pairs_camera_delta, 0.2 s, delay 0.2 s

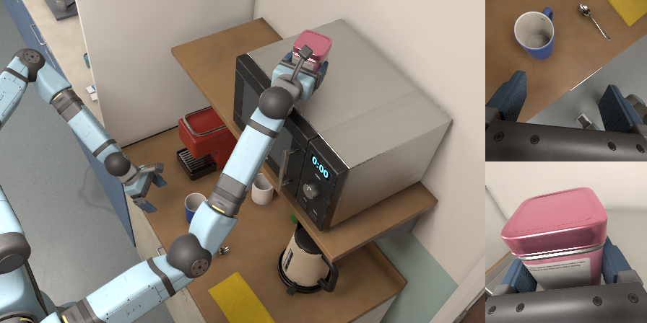R 157 -236 1323, 48 -62 62, 88 40 -27, 73. L -281 112 1767, 58 60 55, -22 76 -61, 94. Camera 1658, 5 -62 -78

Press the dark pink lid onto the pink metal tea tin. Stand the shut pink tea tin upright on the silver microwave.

R: position x=+1 y=-1 z=+1 rotation rx=-0.4 ry=-0.2 rz=+0.0 grip=-10 | L: position x=+1 y=+0 z=+0
